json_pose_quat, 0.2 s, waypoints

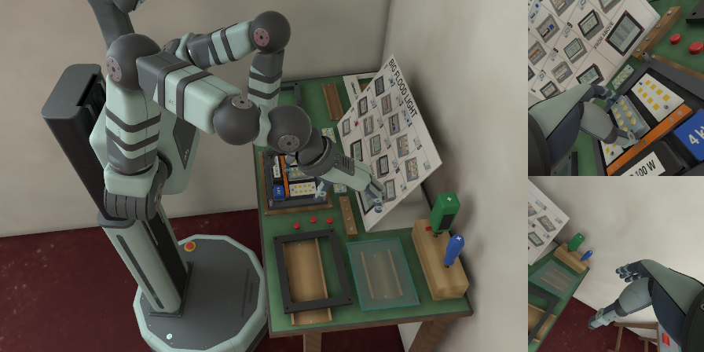R 496 -265 1223, 0 0 -100, 100 0 0, 81, tips 13 -10 103, 18 89 104, 3 90 105, -11 90 102. L 391 131 823, -2 -1 -100, -98 -20 2, 67, tips 13 1 104, 20 -78 105, 6 -78 105, -8 -35 50. Base. Camera 450 -748 1869, -12 63 -77, 99 10 -8
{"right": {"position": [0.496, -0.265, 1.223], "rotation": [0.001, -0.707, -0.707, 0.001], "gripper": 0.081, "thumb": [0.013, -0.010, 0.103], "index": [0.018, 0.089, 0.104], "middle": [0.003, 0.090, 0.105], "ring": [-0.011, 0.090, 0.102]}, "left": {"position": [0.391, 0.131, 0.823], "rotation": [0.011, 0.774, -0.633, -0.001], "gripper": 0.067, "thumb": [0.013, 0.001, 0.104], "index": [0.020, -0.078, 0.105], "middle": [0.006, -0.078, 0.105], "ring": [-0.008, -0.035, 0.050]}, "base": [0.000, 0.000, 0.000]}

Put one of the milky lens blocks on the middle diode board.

{"left": {"position": [0.391, 0.131, 0.821], "gripper": 0.051, "thumb": [0.013, -0.005, 0.105], "index": [0.020, -0.074, 0.106], "middle": [0.006, -0.075, 0.105]}}
